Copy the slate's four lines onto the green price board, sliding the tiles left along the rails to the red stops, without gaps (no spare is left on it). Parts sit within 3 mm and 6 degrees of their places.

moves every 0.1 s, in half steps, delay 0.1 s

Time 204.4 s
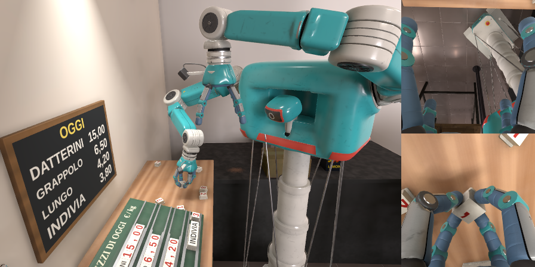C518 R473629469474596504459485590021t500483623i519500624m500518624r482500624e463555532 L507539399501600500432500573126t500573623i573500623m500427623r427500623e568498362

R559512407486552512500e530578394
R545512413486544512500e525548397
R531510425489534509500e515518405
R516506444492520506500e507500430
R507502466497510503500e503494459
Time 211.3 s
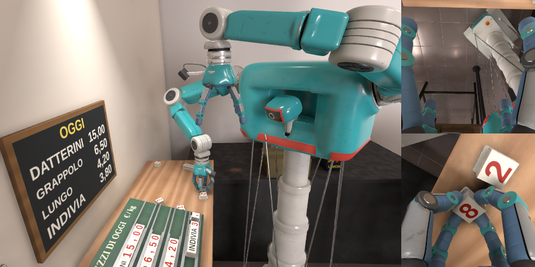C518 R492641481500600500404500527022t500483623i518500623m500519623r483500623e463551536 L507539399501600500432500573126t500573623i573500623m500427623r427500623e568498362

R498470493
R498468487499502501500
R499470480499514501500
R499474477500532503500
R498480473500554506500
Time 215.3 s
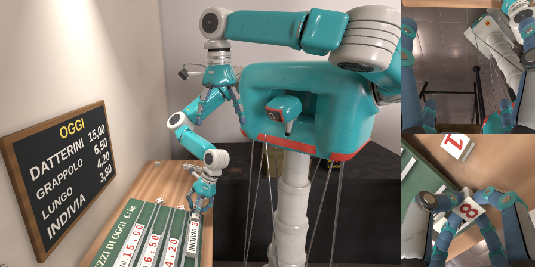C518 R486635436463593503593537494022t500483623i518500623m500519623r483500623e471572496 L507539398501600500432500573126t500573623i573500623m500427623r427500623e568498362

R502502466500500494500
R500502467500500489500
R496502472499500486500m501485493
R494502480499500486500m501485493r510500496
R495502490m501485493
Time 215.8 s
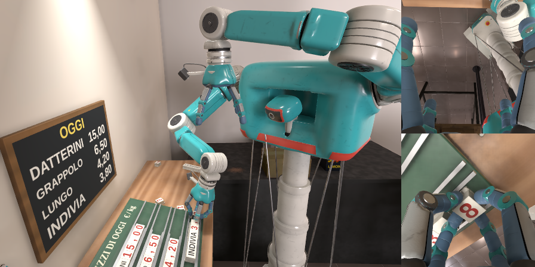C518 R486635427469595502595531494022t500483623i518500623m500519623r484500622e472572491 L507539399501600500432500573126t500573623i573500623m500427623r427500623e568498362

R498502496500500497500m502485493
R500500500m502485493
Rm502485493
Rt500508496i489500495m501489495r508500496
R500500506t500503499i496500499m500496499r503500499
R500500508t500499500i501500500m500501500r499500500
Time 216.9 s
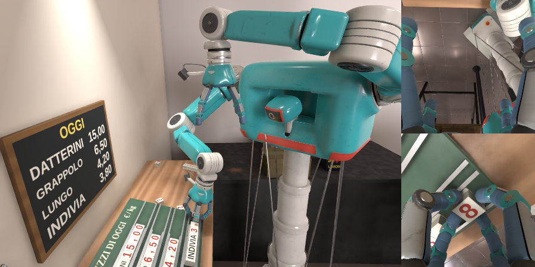C518 R485636427473596502596527494029t500480623i521500624m500522624r480500623e472572492 L507539398501600500432500573126t500573623i573500623m500427623r427500623e568498362

R500468506501498499500t500477500i523500500m500522500r477500500
R486454515503488497500i517500499
R470442527507474496500i510500499m500509499
R449446537511452491500
R434458545514432488500
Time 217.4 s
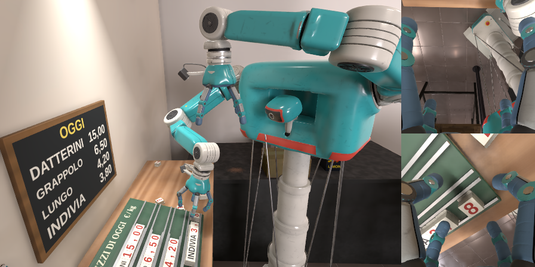C518 R482626430475597502597525504076t500455624i544500623m500544624r457500623e467566495 L507539398501600500432500573126t500573623i573500623m500427623r427500623e568498362

R425472548514422488500
R420480548514418488500
R418488547514418488500
R417496546511416488500
R415502544509414487500
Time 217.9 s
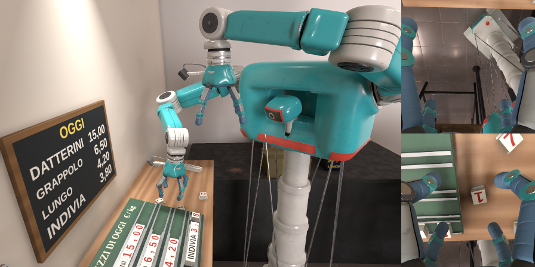C518 R462619443485599501571510569078t500454624i545500623m500546623r455500623e458549512 L507539398501600500432500573126t500573623i573500623m500427623r427500623e568498362

R417504543507416487500
R415510541504416487500
R417516540502420489500
R416524537501434493500
R420528530500454497500
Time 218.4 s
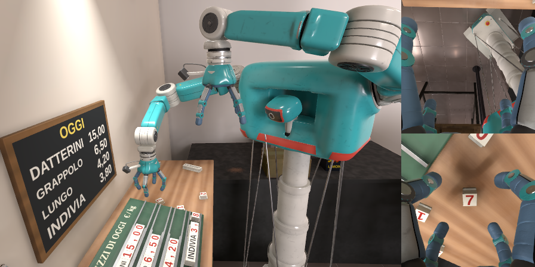C518 R439622454498600500503500600078t500454624i545500623m500546623r455500623e457543520 L507539398501600500432500573126t500573623i573500623m500427623r427500623e568498362

R433534517500476497500
R449538505
R473532497
R490520493500498503500
R498508496
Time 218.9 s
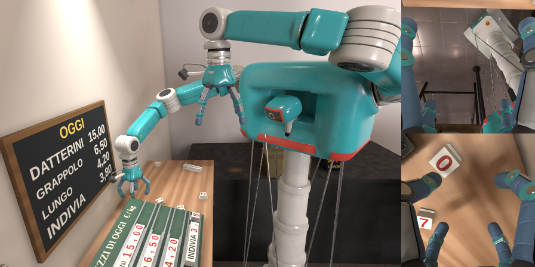C518 R423632457501600500482500598078t500454624i545500623m500546623r455500623e458548514 L507539398501600500432500573126t500573623i573500623m500427623r427500623e568498362

hold
hold
R499506499
R496514496
R497518497
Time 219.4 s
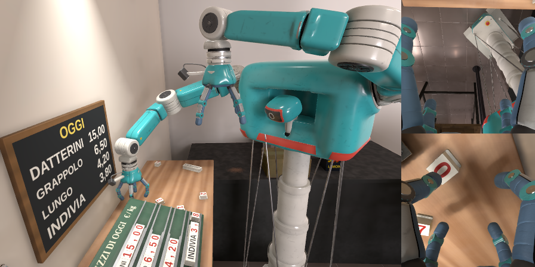C518 R422634456500600500481500598078t500454624i545500623m500546623r455500623e458550512 L507539398501600500432500573126t500573623i573500623m500427623r427500623e568498362

R497516500
R500512500
R501508501
R502504507500500500500
R502504513
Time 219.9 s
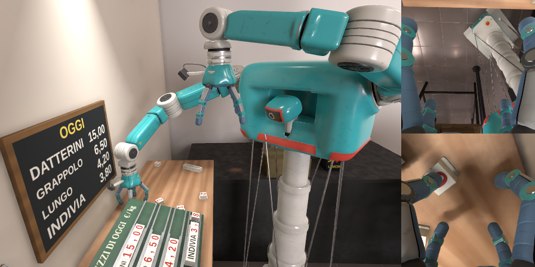C518 R421638456500600499481500598078t500455623i545500623m500546623r455500623e459553509 L507539398501600500432500573126t500573623i573500623m500427623r427500623e568498362

R504502523
R504502534t500502500
R504502539
R504502542t500503500
R504502534
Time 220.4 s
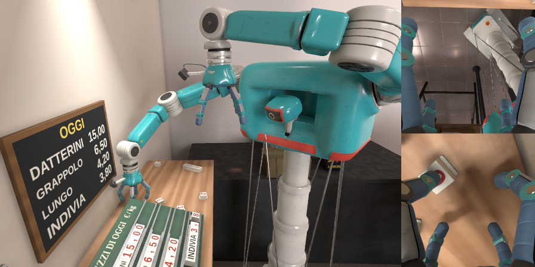C518 R422638461500600499481501598080t500452623i545500623m500546623r455500623e459552515 L507539398501600500432500573126t500573623i573500623m500427623r427500623e568498362

R502502521t500504500
R502502513
hold
hold
hold
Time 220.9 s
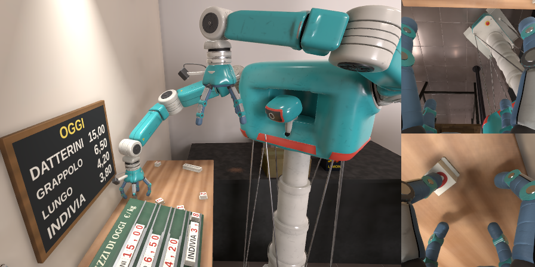C518 R422638466500600499481501598077t500455623i545500623m500546623r455500623e459551519 L507539398501600500432500573126t500573623i573500623m500427623r427500623e568498362

R502492504t500509500i492500500m500491500r508500500
R503482503t500512500i488500500m500488500r512500500
R503476491501504501500t500508500i491500500m500491500r508500500
R505478480500510500500t500504499i493500499m500494499r507500499
R510484463501514499500t500502500i497500500m500497500r503500500
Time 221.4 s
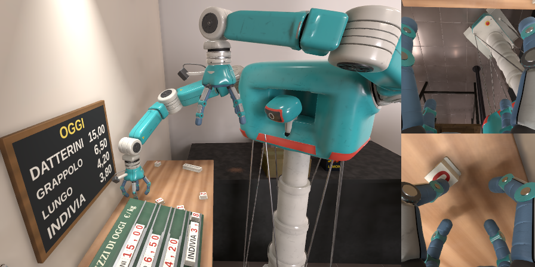C518 R422636466500600500482500598059t500465623i537500623m500537623r463500623e458549520 L507539399501600500432500573126t500573623i573500623m500427623r427500623e568498362

R511490450501516499500t500503499i497500499m500497499r504500499
R510500460500510500500t500506499i492500499m500492499r508500498
R506506479t500501500i498500500m500499500r502500500
R504504493t500503500i494500499m500494499r506500499
Rt500498501i503500501m500502501r497500501
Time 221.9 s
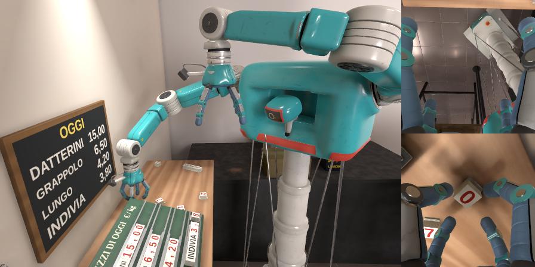C518 R424635456500600500492500600048t500469622i530500622m500531622r470500622e458550512 L507539398501600500432500573126t500573623i573500623m500427623r427500623e568498362

Rt500498501
hold
R501500501t500504500i496500500m500497500r503500500
R500512503t500512500i488500500m500489500r511500500
R501522501t500512500
